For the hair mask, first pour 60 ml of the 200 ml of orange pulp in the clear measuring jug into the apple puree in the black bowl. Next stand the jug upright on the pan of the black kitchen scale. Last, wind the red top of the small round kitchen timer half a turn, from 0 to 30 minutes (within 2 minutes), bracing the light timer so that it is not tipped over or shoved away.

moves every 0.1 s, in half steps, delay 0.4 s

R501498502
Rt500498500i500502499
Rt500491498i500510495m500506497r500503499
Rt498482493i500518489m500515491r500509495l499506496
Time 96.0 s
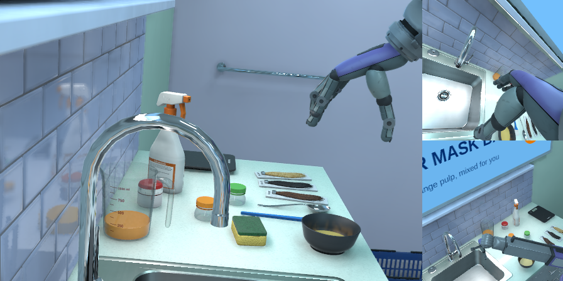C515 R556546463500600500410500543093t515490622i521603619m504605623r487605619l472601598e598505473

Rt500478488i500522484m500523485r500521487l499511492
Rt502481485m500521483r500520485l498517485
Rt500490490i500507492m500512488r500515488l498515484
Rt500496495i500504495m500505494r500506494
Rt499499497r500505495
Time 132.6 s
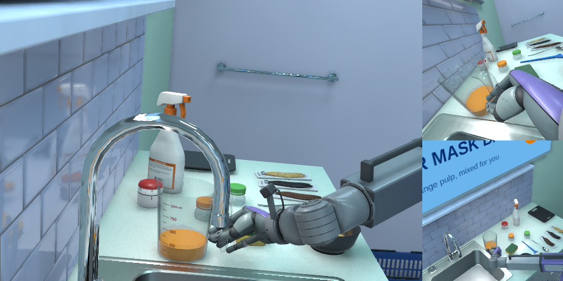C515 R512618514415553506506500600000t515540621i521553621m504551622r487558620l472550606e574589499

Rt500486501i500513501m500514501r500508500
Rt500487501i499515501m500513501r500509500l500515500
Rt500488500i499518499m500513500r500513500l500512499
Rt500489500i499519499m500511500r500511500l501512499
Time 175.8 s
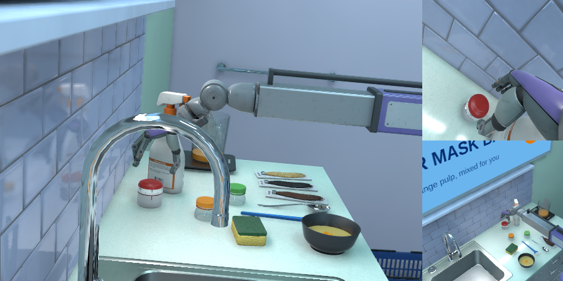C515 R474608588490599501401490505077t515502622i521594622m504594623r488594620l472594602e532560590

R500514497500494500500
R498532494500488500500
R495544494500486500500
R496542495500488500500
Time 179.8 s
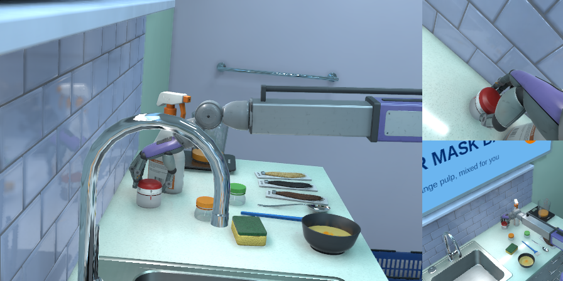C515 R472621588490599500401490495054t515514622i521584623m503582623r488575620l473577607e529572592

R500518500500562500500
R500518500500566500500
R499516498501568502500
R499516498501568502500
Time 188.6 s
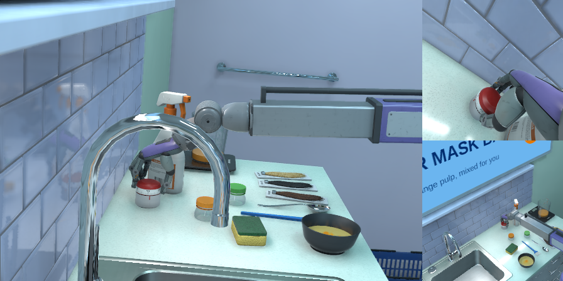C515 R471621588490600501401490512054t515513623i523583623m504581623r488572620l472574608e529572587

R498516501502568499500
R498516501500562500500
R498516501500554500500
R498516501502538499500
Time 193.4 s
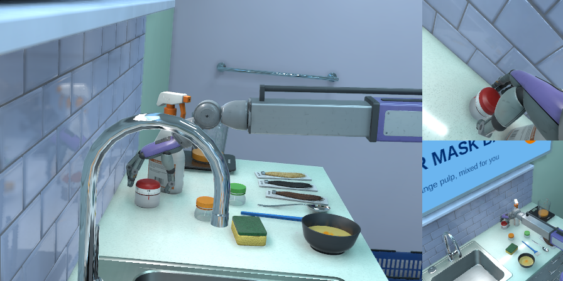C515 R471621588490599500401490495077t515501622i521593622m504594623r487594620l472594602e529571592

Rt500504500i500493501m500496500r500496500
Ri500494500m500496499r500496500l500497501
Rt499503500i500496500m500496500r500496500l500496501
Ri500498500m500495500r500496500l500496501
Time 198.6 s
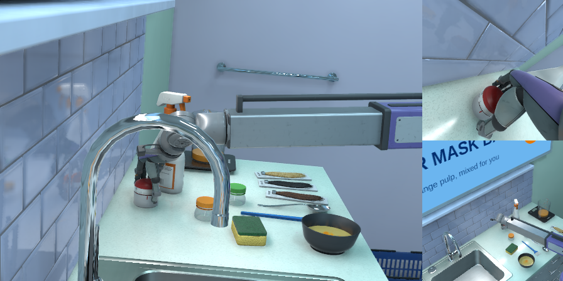C515 R470623587495599509450490586080t515500622i521597621m504594623r487593620l472591604e515574564

R503478500
R503482500
hold
hold
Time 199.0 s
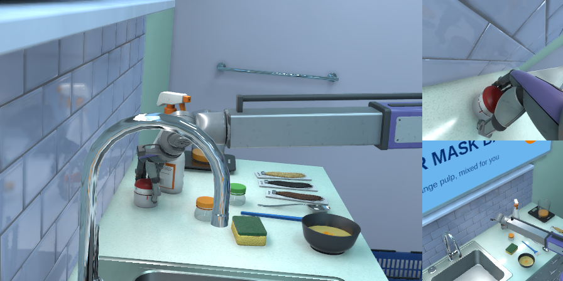C515 R470623587495599509450490586077t515501622i521593622m504594623r487594620l472594602e515574564

R501482502
R502464503
R507442502498500501500
R511428501497500500500
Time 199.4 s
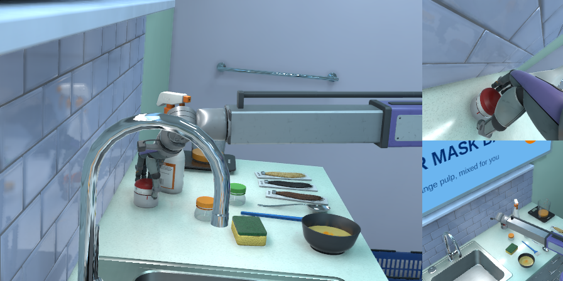C515 R470621587495599509450490586077t515501622i521593622m504594623r487594620l472594602e515572563

R518416501495500496500t500498500i500502500m500502500r500502500l500501499
R527410502491500495500t500499500i500501500m500501500r500501500l500501500
R531416501489500493500t500497500i500503499m500503500r500503500l500502499
R530426502491500495500
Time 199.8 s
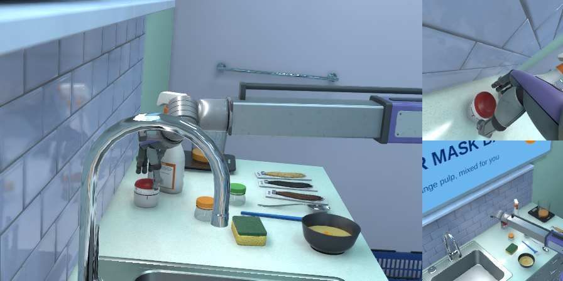C515 R470613587495599509450490586077t515501622i521593622m504594623r487594620l472594602e515566564

R521448501492500496500m500502500r500503500
R514464502
R507480502m500501500
R504492502
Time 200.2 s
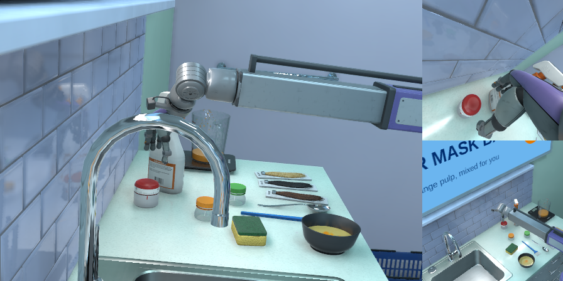C515 R475599587498600504450496586080t515500622i521595622m504595623r487595620l472595602e518550566

hold
hold
hold
hold
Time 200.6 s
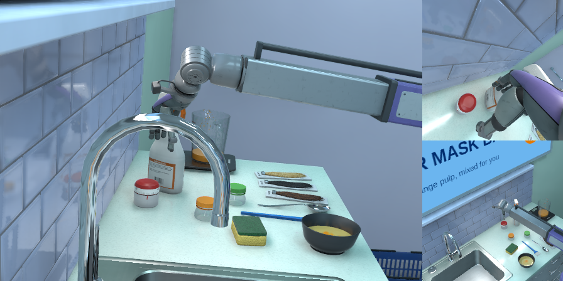C515 R477591587500600500450500587083t515498622i521597621m504597623r487598620l472596601e520543567

hold
hold
hold
hold
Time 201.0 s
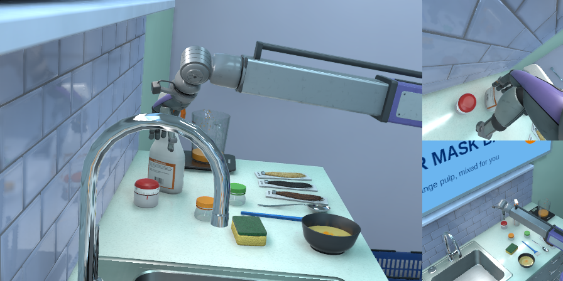C515 R477591587500600500450500587083t515498622i521597621m504597623r487598620l472596601e520543567

hold
hold
hold
hold
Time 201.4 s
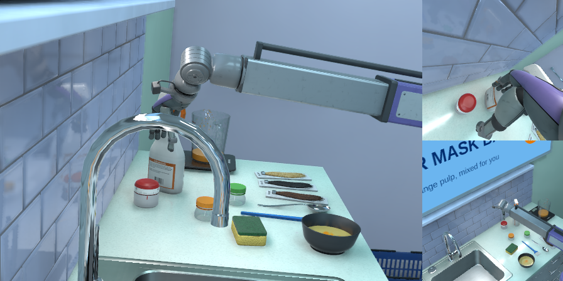C515 R477591587500600500450500587083t515498622i521597621m504597623r487598620l472596601e520543567

hold
hold
hold
hold
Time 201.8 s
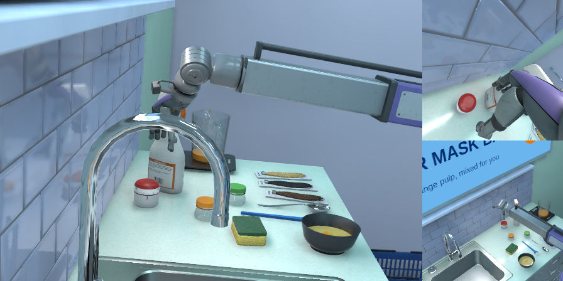C515 R477591587500600500450500587083t515498622i521597621m504597623r487598620l472596601e520543567

hold
hold
hold
hold
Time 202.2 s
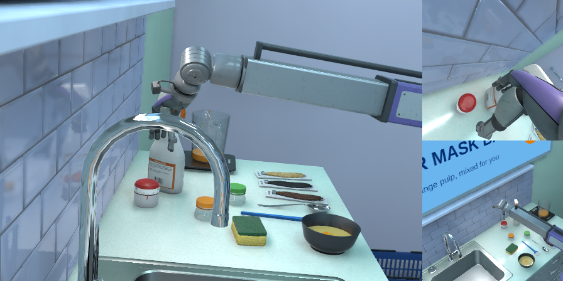C515 R477591587500600500450500587083t515498622i521597621m504597623r487598620l472596601e520543567

done
